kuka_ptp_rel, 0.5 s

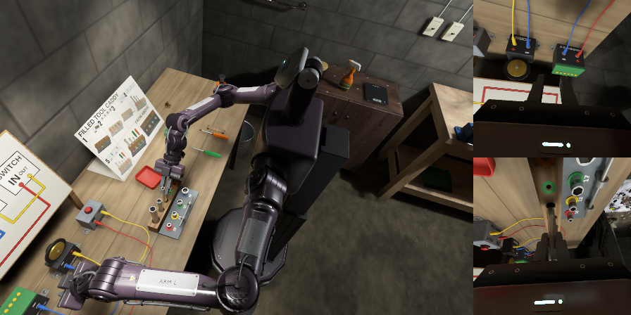R joints 64 11 -74 87 -60 -11 62, 443 190 138, 0 64 -77, -100 0 0, 12. L joints 31 96 -39 87 -42 2 95, 538 613 217, 64 10 -76, -15 99 1, 27. Torso joints 796. Base. Camera 128 653 1100, 7 -60 -79, -95 -27 13

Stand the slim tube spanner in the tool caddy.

R: PTP_REL {A1 -2.19, A2 0.34, A3 -1.54, A4 -1.31, A5 2.62, A6 -0.44, A7 -2.90}
R: GRIP(0.0)
L: PTP_REL {A1 0.00, A2 -0.03, A3 0.01, A4 -0.06, A5 -0.01, A6 0.02, A7 -0.04}
